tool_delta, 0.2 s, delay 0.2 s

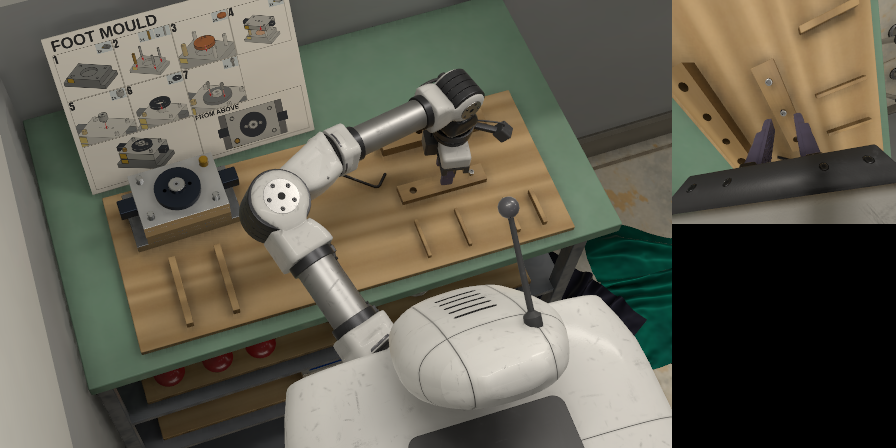R 199 1618 997, 0 100 0, 14 0 -99, 28. Base. Camera 1684, 0 88 48, 100 -1 0

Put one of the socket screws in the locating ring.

R500500504500500500501
